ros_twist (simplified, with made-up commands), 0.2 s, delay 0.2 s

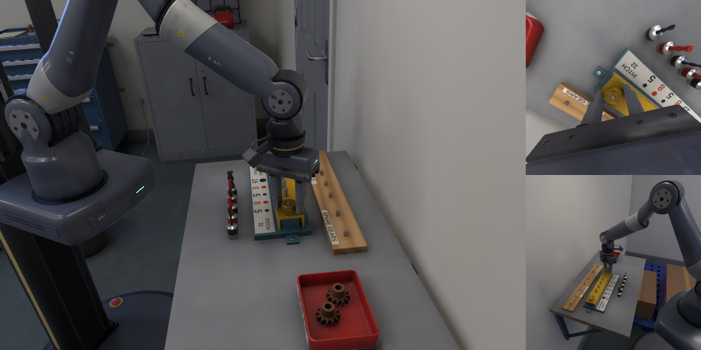R 555 105 64, 0 0 -100, -100 7 0, 38. Base. Camera 815 -479 502, -41 76 -50, 90 44 -7

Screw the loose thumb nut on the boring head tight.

twist: {linear: {x: 0.001, y: 0.000, z: 0.002}, angular: {x: 0.02, y: 0.02, z: 2.12}}
gripper: {position: 0.038}
cmd_vel: {linear: {x: 0.000, y: 0.000}, angular: {z: 0.00}}
